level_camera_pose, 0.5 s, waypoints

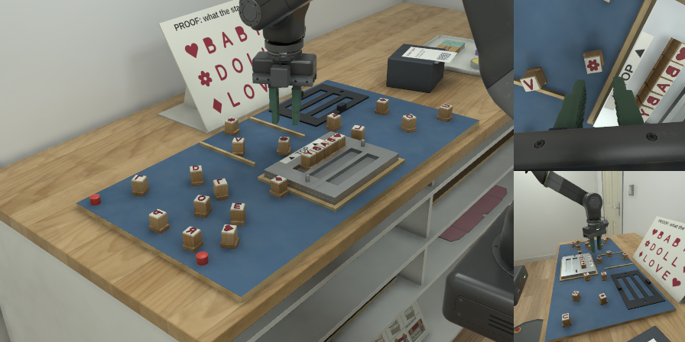R 35 510 1127, 0 100 0, 97 0 -26, 28. Camera 604, -2 48 87, 100 4 0
R509627532500600500597500474028

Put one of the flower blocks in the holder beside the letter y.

R507628534500600500598500480028
